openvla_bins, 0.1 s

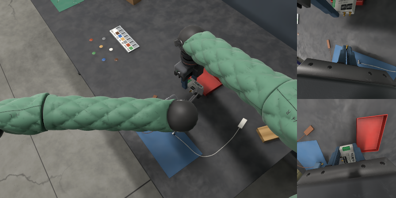R 151 -64 892, 10 54 84, 75 -59 29, 39. L 96 43 840, 5 -1 100, 58 82 -2, 5. Camera 802, -9 -53 -84

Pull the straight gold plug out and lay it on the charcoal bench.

128 128 128 128 128 128 68 129 128 131 114 130 124 0
